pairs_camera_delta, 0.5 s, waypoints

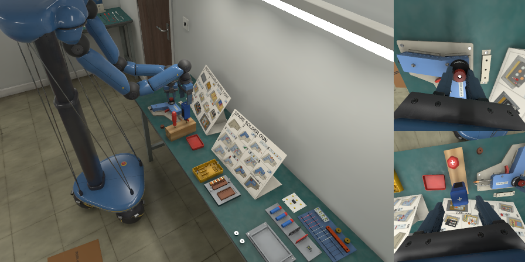R -67 -192 1721, 0 74 68, -55 -56 61, 71. L -181 -229 2026, -1 73 68, 97 -17 20, 31. Base. Camera 1289, 1 -73 -68

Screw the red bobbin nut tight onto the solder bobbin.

R: position x=+0 y=+0 z=+0 rotation rx=+0.0 ry=+0.0 rz=+0.0 | L: position x=+0 y=+0 z=+0 rotation rx=+0.6 ry=-47.2 rz=-43.7 | base forward=+0 left=+0 turn_left=+0.0
